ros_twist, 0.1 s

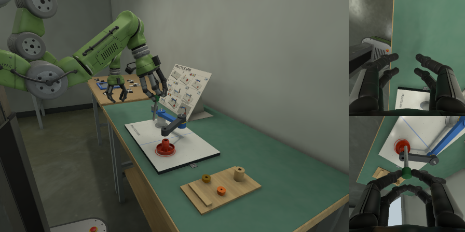R 487 -100 252, 36 -16 -92, 61 79 10, 16, tips 18 -16 146, 18 16 147, -18 6 143, -18 -5 143. L 353 386 99, -1 1 -100, 95 30 0, 36, tips 18 26 146, 18 -26 146, -18 -26 147, -18 26 147. Base. Camera 311 -795 461, 30 88 -38, 95 -31 2

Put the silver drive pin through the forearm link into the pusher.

right_twist: {linear: {x: 0.065, y: -0.051, z: 0.006}, angular: {x: -0.21, y: -0.24, z: 0.51}}
right_gripper: {position: 0.001}
right_thumb: {thumb_x: 0.000, thumb_y: 0.000, thumb_z: 0.000}
right_index: {index_x: 0.000, index_y: 0.000, index_z: 0.000}
right_middle: {middle_x: 0.000, middle_y: 0.000, middle_z: 0.000}
right_ring: {ring_x: 0.000, ring_y: 0.000, ring_z: 0.000}
left_twist: {linear: {x: 0.000, y: 0.000, z: 0.000}, angular: {x: 0.00, y: 0.00, z: 0.00}}
left_gripper: {position: 0.036}
left_thumb: {thumb_x: 0.000, thumb_y: 0.000, thumb_z: 0.000}
left_index: {index_x: 0.000, index_y: 0.000, index_z: 0.000}
left_middle: {middle_x: 0.000, middle_y: 0.000, middle_z: 0.000}
left_ring: {ring_x: 0.000, ring_y: 0.000, ring_z: 0.000}
cmd_vel: {linear: {x: 0.000, y: 0.000}, angular: {z: 0.00}}
